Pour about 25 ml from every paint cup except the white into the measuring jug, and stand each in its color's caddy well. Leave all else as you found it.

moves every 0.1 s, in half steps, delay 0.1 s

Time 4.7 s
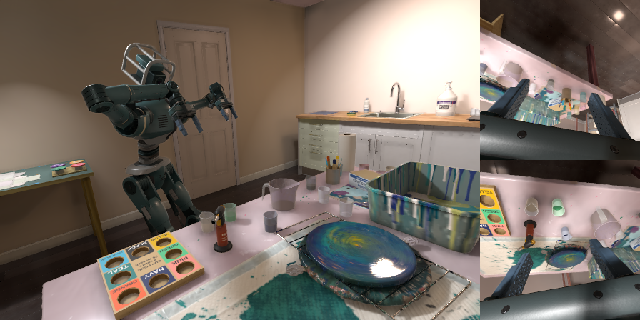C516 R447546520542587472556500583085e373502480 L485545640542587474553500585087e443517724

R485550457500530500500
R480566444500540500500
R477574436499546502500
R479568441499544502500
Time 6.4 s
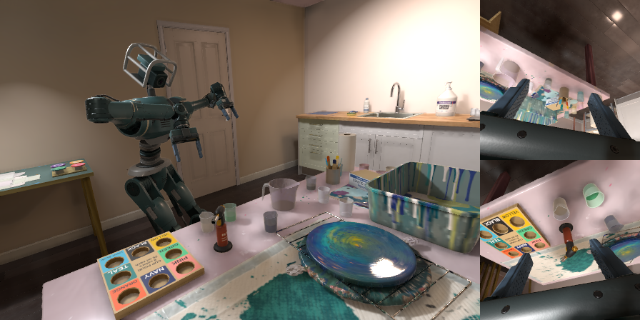C516 R449569501524587457587500549085e383512475 L488544642544587475550500587087e444517725

B542499542
L503502499 B548499548
B553499554
R502500501 B558500559
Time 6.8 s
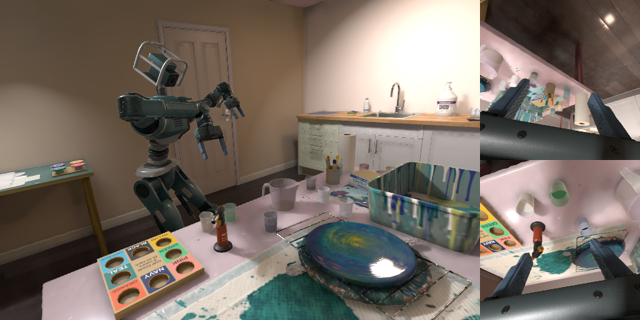C516 R481569507530587460580500560085e422512473 L501544652546587481538500593087e446517729

B562500563
B566500567
B569500570
B571500572
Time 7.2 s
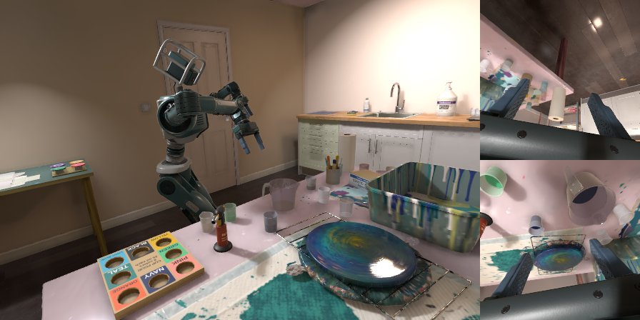C516 R525569524537587467566500575085e475512479 L517545670549587491519500598087e449517735

B572501573
B572501573
B571500572
B569500570
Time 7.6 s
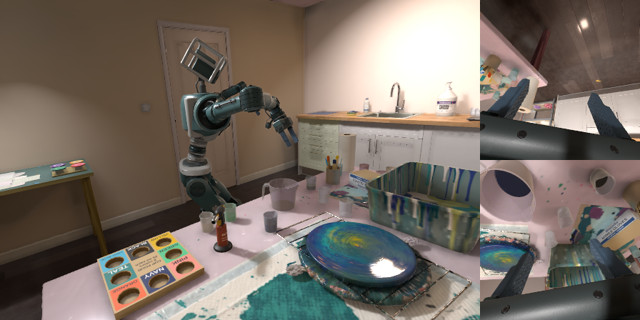C516 R571569553543587476549500587085e532512498 L531545694550587502497500600087e450517742

B567500568
B564500564
B559500560
B554500555
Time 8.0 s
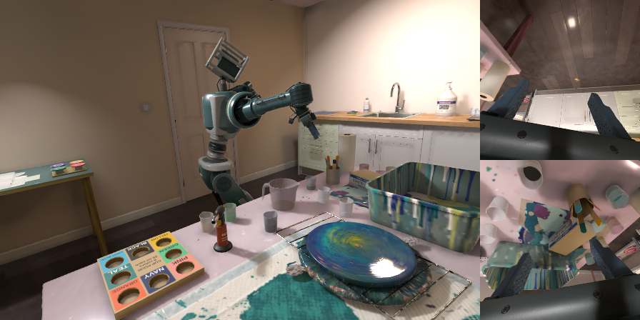C516 R606569587547587485530501595085e577512525 L539545717549587511477500597087e450517748

B548499549
B542499543
B535499536
B528499529
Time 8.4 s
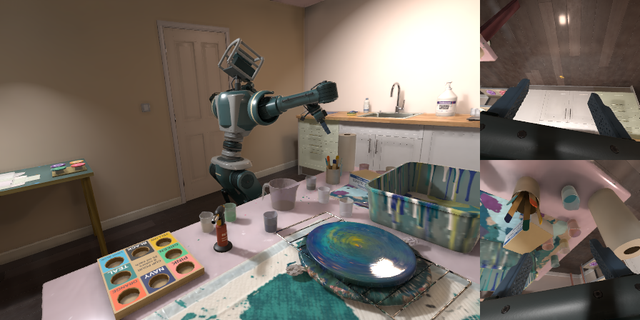C516 R626569615549587491516501599085e605512548 L541545735546587518464500593087e449517752

B521499521
B513499513
hold
hold
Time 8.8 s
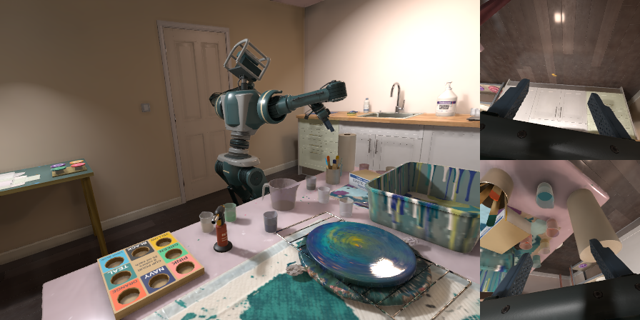C516 R633569627549587494511501599085e613512556 L542545742545587521459500591087e448517753

hold
hold
hold
hold
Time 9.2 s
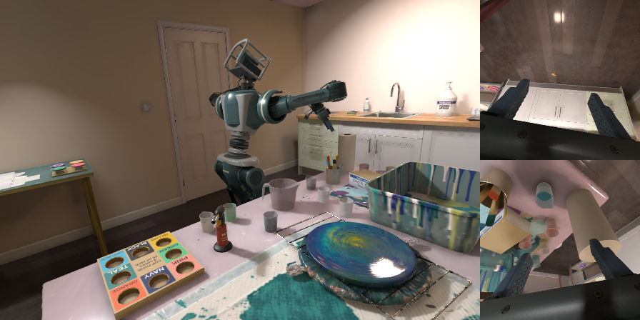C516 R633569627549587494511500599085e613512556 L542545741545587521459500591087e448517753

hold
R504500497500506500500
R509502495501514503500
R515504492502526505500
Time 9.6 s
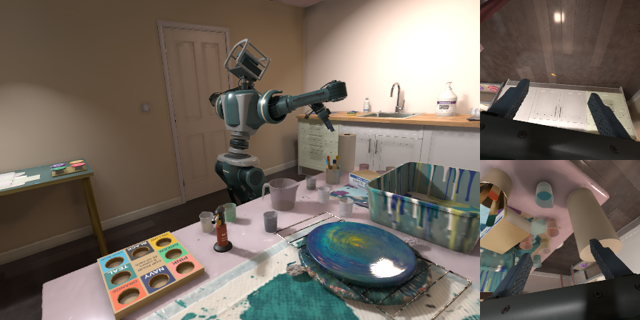C516 R634569626548587492516500599085e613512557 L542545742545587521459500591087e448517753

R523504489504540506500
R530506483505554509500
R536508479506566511500
R541508479508574511500
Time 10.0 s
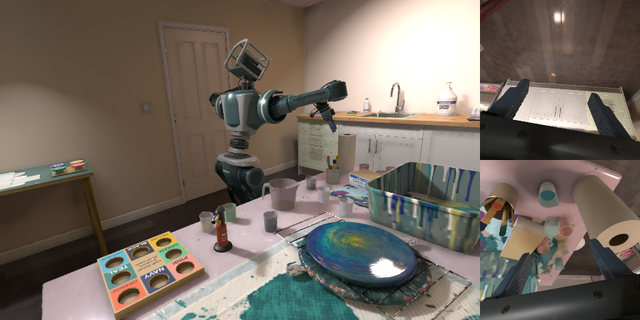C516 R640570623537591479552499586085e615512560 L542545742545587521459500591087e448517753

R542508480508576511500e509498519
R542510480511576510500e506498516
R542510482512578508500e507504514
R543508483514578504500e505506509
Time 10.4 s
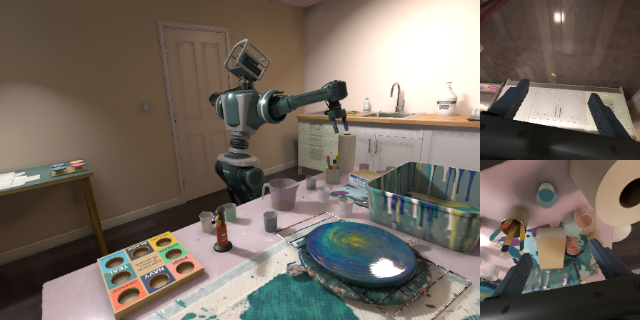C516 R649572619514595471590499543085e617512564 L542545742545587521459500591087e448517753

R543508485514576502500e504506506
R544508485515576501500e504506506
R545508488516576499500
R545508488514576498500
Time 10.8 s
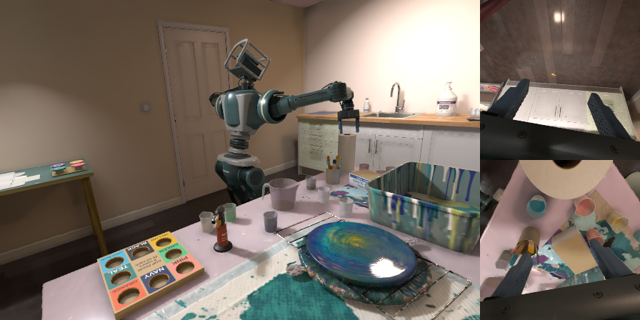C516 R659574615498598479599499486085e618513566 L542545742545587521459500591087e448517753

R546508486513578495500
R548508487512578493500
R550508488511576490500
R550510488510574489500
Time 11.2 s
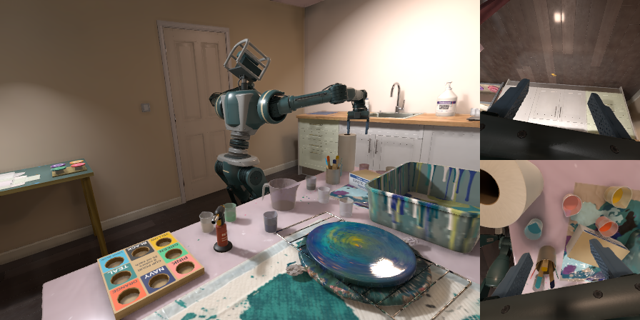C516 R669576612494599491575499434085e618516566 L542545742545587521459500591087e448517753

R548514487510572489500
R541528488509564491500
R534546489506552492500e501508503
R525570494503534493500e507516510
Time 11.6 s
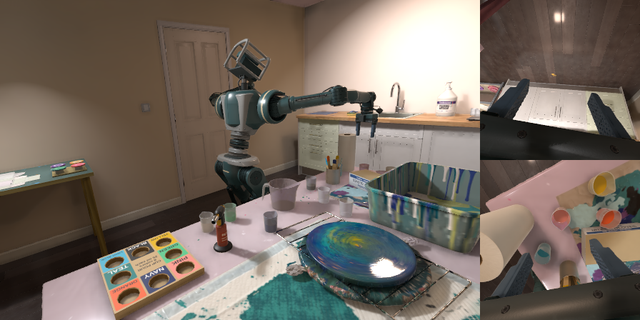C516 R678582610498600499536500407085e619518567 L542545741545587521459500591087e448517753

R517586497503520495500
R506602496501510498500
R501604498
R499592502
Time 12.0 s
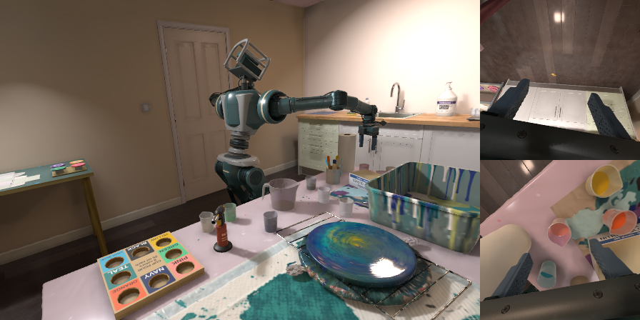C516 R680603609499600500527500404085e620525570 L542545741545587521459500591087e448517753

R499572502
R500548500
R500528500
hold
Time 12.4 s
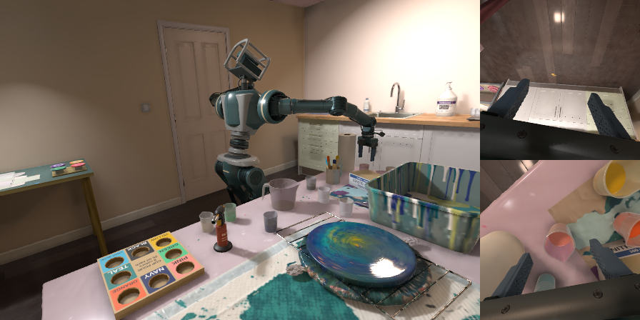C516 R680614609500600500527500404085e621531573 L542545742545587521459500591087e448517753

R500502500
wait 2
R496506500
R492512498500496500493
R488524497500494500500
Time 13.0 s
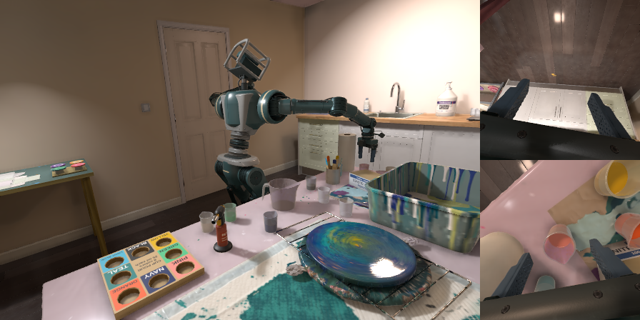C516 R679615609500600500528500404085e621531573 L542545742545587521459500591087e448517753

R488536497500494500500
R492548498500496500496
R496554500500498500494
R499554502
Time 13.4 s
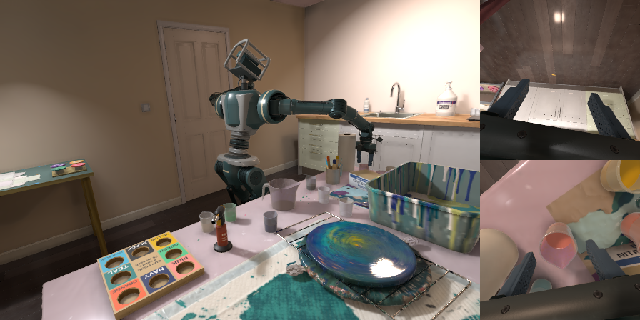C516 R677624609500600500531500405072e621535574 L542545742545587521459500591087e448517753

R501546503501500498492
R500534500
R500520500500500500500
R500510500
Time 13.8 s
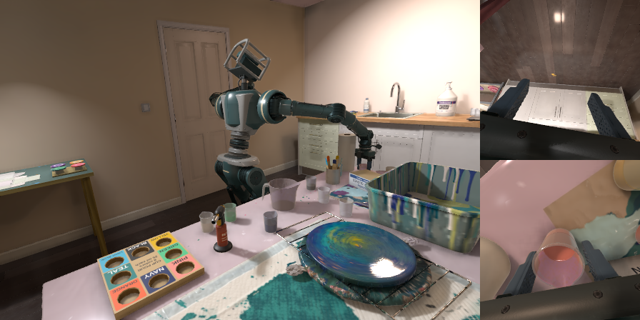C516 R677633609500600500531500405064e621540577 L542545742545587521459500591087e448517753

hold
hold
R500500500500500500493
hold
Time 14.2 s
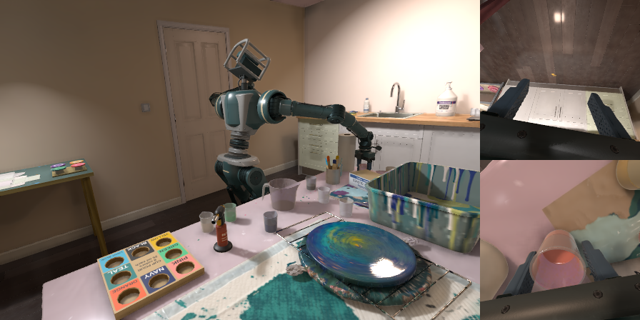C516 R677633609500600500531500405064e621540577 L542545742545587521459500591087e448517753

hold
R500500500500500500493
hold
hold
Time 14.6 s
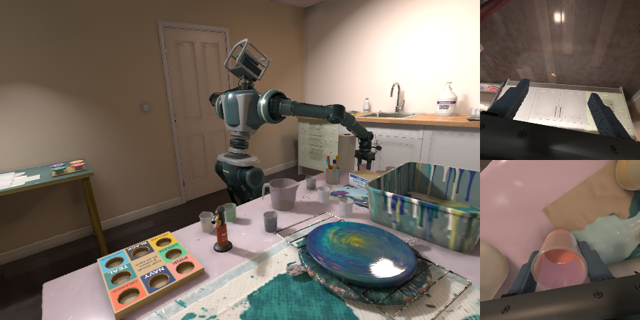C516 R677633609500600500531500405055e621540577 L542545742545587521459500591087e448517753

hold
R500500500500500500493
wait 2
R500492500
R500482500
R500464500
R500446500
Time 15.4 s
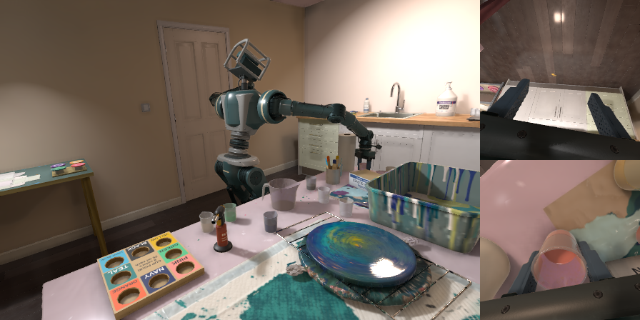C516 R677629609500600500531500405055e621538576 L542545742545587521459500591087e448517753

R500424500e500456476
R500406500e498446472
R500392500
R498388499
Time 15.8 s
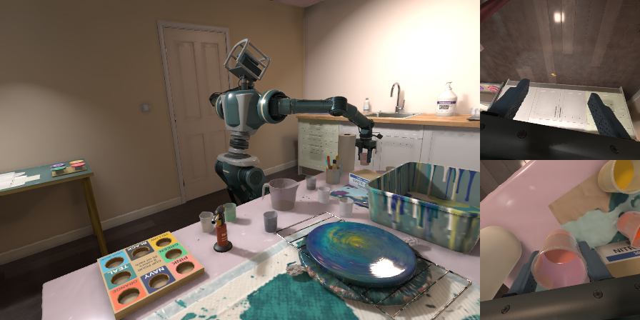C516 R677610609500600500531500405055e620528569 L542545742545587521459500591087e448517753

R491388500500498500500
R480394504
R460410510499494502500
R439428513499492502500
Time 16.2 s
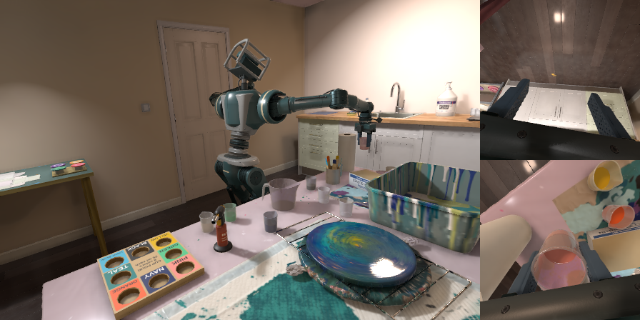C516 R673588610500600500533500406055e617520561 L542545742545587521459500591087e448517753

R417444516500488500500
R399456521500486500500
R389466525499484502500
R386470526499484502500
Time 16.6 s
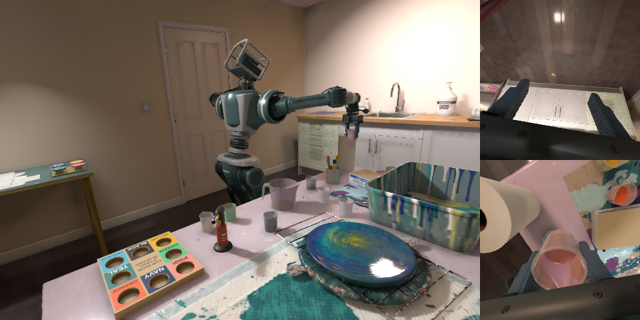C516 R652578615501600500543499410055e612519552 L542545741545587521459500591087e448517753

R387470524501484503500
R392472522501486503500e488494483
R407476520499488502500e494492493
R426482516499490502500e498494499
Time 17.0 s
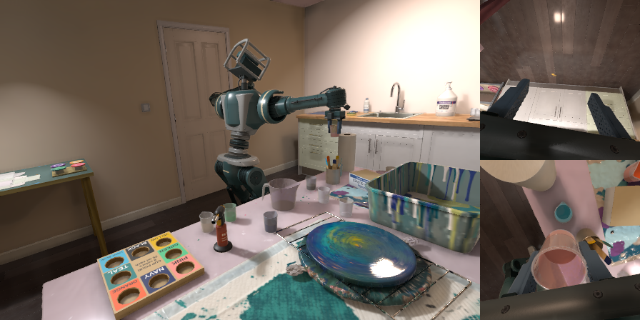C516 R630571619501600500552499414055e609518548 L542545741545587521459500591087e448517753

R450490512501494503500e499494502
R472494507501496503500
R488498503
hold
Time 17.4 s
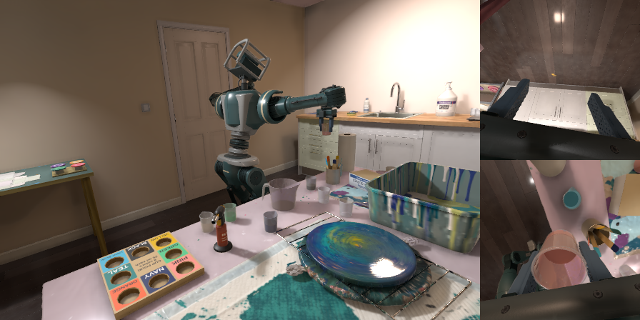C516 R623570621500600500555500416055e609517547 L542545742545587521459500591087e448517753

hold
hold
B499500498
B497500492
B493499482
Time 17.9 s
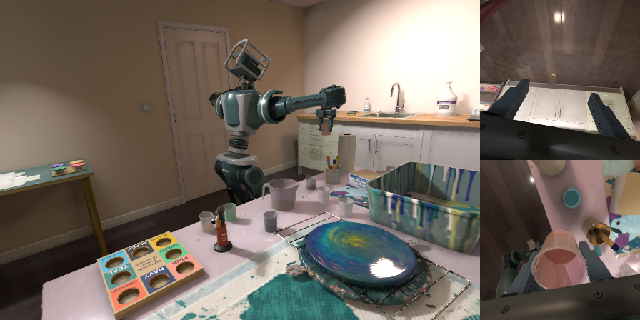C516 R622570620500600500554500416055e608517546 L542545741546587520459500591087e449517753

B489498472
B486498464
B483498456
B480498448
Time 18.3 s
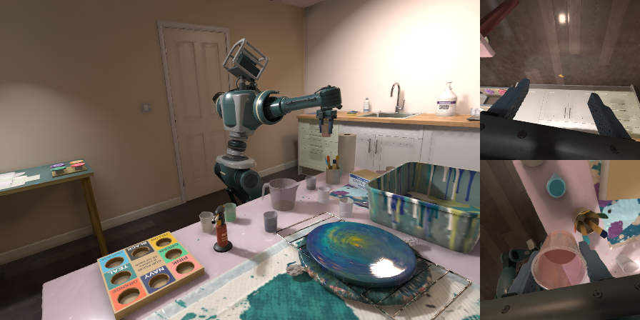C516 R617570603500600500545500411055e595517531 L550545732547587515469500595087e458517754

B478498440
B475498434
B473498429
B472497425
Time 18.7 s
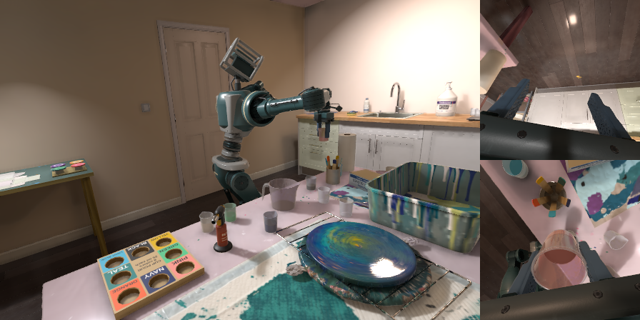C516 R602570574500600500527500404055e566517508 L561545713549587506488500599087e476517753

B471497421
B469498419
B469498418
B469498418
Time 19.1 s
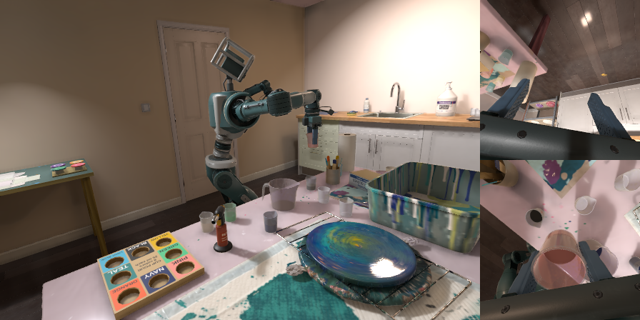C516 R576570542500600500503500400055e526517487 L570545687549587494512500599087e496517746

B470497419
B470497422
B471498425
B473498429
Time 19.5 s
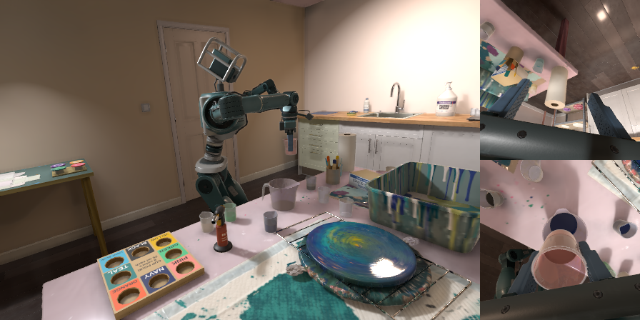C516 R544570518500600500479500402055e482517476 L572545661547587483535500594087e514517735

B476498434
B478498441
B480498448
B483498455
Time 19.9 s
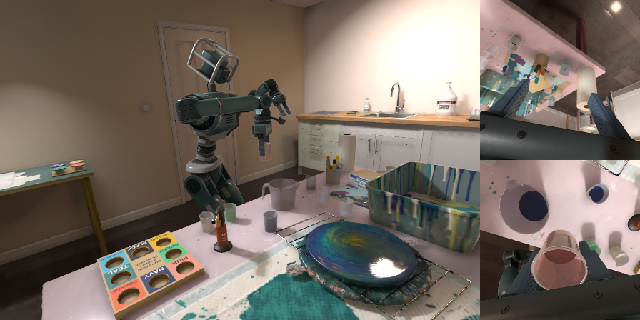C516 R516570505500600500462500407055e447517475 L569545641543587474552500586087e526517724

B487498463
B490498473
B493499482
B497500491
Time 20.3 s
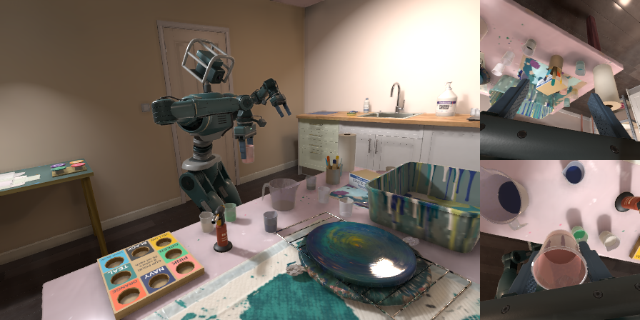C516 R502570501500600500454500411055e431517477 L567545631540587471559500581087e531517718

hold
hold
hold
hold
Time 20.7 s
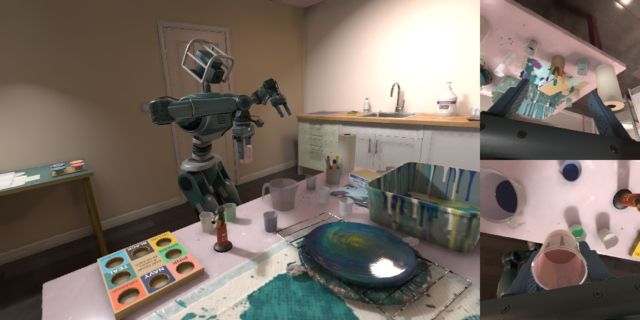C516 R501570501500600500454500411055e430517477 L567545631540587471559500580087e532517718

hold
hold
R507504503500496500500
R515508509500490500500
R529516518500478500500
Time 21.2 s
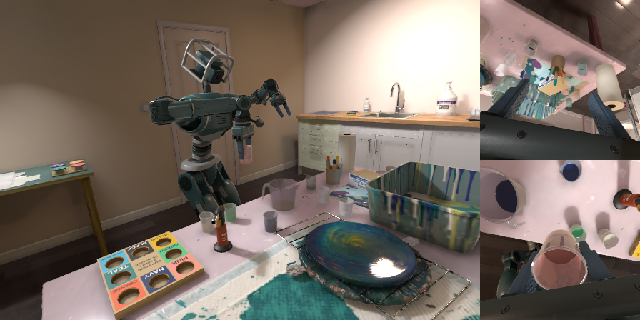C516 R502571501500600500455500410055e432517477 L567545631540587470559500580087e532517718

R545524528500468500500
R562534538500458500500
R576540545500448500500
R584546551501442498500
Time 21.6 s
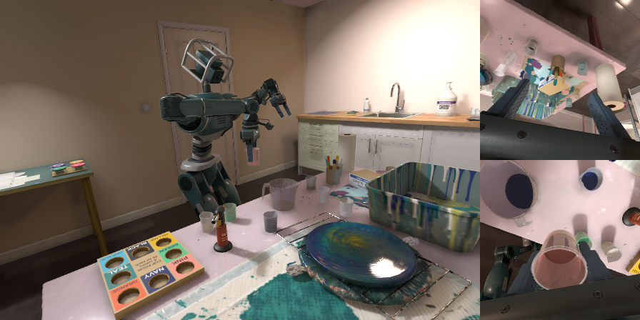C516 R513577508499600500480500402055e448514478 L567545631540587471559500580087e532517718

R588548552501440498500e609494527
R588548552501438498500
R588546552501438498500
R586546552501440498500
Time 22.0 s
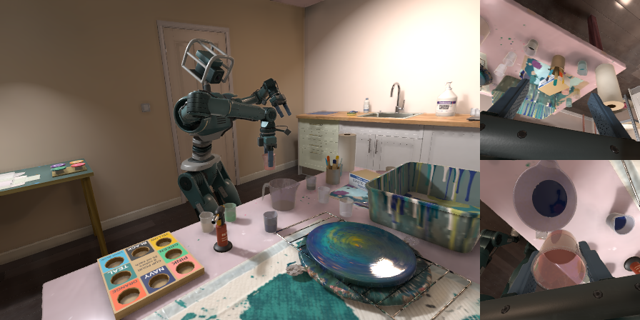C516 R532587519499600500525500403055e471515485 L567545631540587471559500580087e532517718

R581544549501444498500
R569536541501452498500
R554526532499462497500
R535518519499474497500
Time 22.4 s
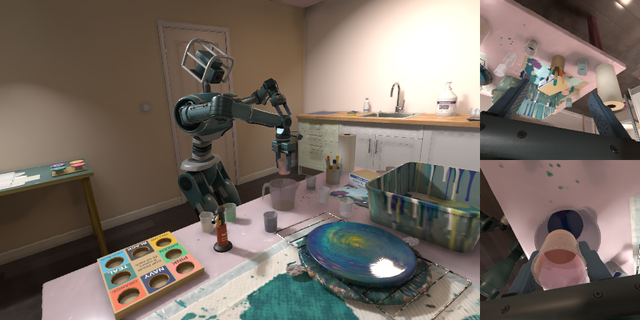C516 R548596529499600500560501420055e487520494 L567545631540587471559500580087e532517718

R522510510501486498500
R511504505500494500500
hold
hold
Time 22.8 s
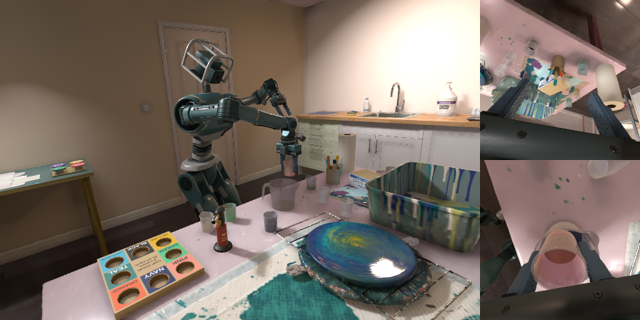C516 R552598531500600500568500427055e489521496 L567545631540587471559500580087e532517718

hold
hold
hold
R498498499507500494500
R496498500513500486500
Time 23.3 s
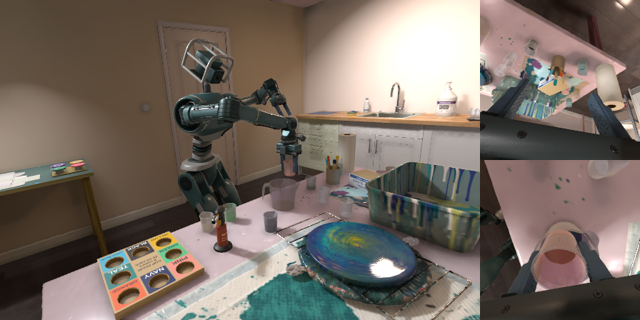C516 R552598531501600501568500426055e488521495 L567545631540587470559500580087e532517718

R495498502523500475500
R498498504531500468500
R500496504537500464500
R498496504538500461500e421528456
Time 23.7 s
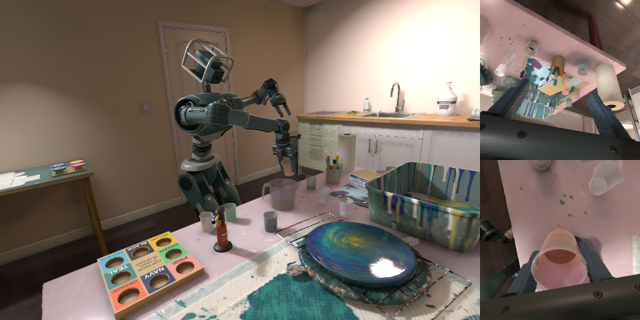C516 R551597532523595522568500426055e475526486 L567545631540587470559500580087e532517718

R496498503538500461500
R495500502538500461500
R498500504537500460500
R502498505537500460500
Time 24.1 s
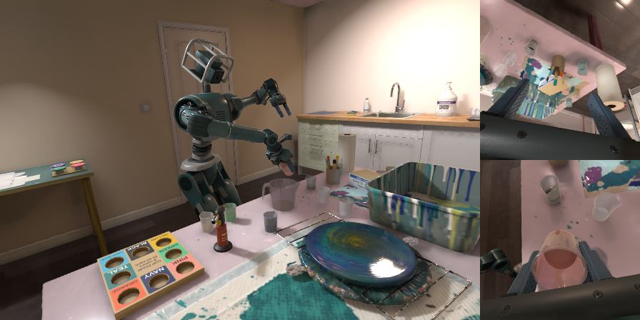C516 R550597532549574546568500427055e458534479 L567545631540587470559500580087e532517718

R503500504538502462500
R501502498535502463500
R500502496530500463500
R500502496528500469500
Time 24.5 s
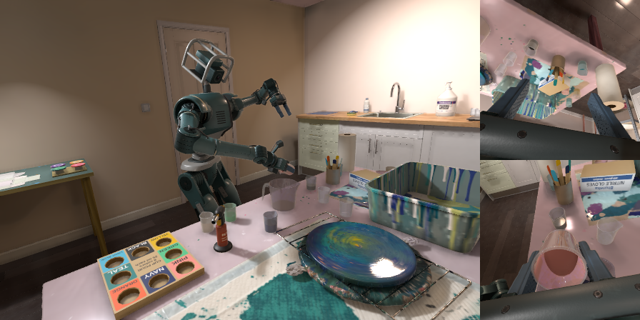C516 R551597532565545561568500427055e446549480 L567545631540587470559500580087e532517718

R497502496524500473500
R496502498520500476500
R496502498515500483500
R498502499510500489500
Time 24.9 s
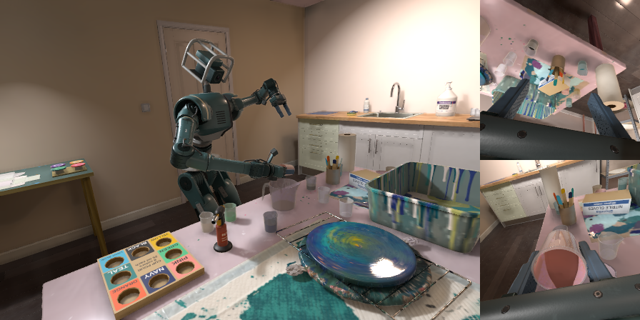C516 R550598531571524566568500427055e440562485 L567545631540587470559500580087e532517718

hold
hold
hold
hold
